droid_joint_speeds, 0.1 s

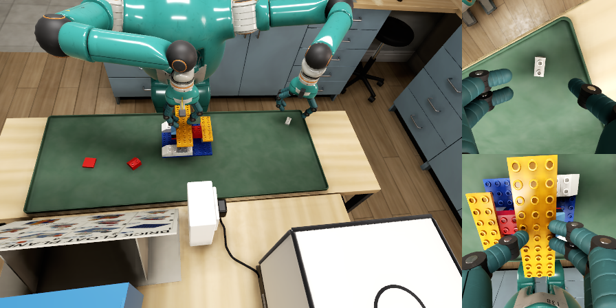R joints 137 46 -82 94 -68 92 -13, 479 -13 109, 0 -1 -100, 0 -100 1, 22, tips 0 -20 145, 12 19 146, -12 19 146. L joints 144 107 -107 119 -73 89 98, 417 373 64, -1 0 -100, 50 87 -1, 62, tips 0 43 142, 12 -36 136, -12 -36 137. Torso joints 358. Base. Camera 1027 -29 778, -52 18 -83, 15 98 12

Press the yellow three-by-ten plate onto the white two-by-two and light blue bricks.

[-0.02, -0.02, -0.01, 0.01, -0.02, -0.02, 0.02, 0.94, 0.000, 0.000, 0.000, 0.000, 0.000, 0.000, 0.000, 0.000, 0.000, 0.00, 0.00, 0.00, -0.01, 0.00, 0.00, -0.01, 0.60, 0.000, -0.042, 0.029, 0.000, 0.046, -0.008, 0.000, 0.044, -0.010, 0.000, 0.000, 0.000, 0.00]
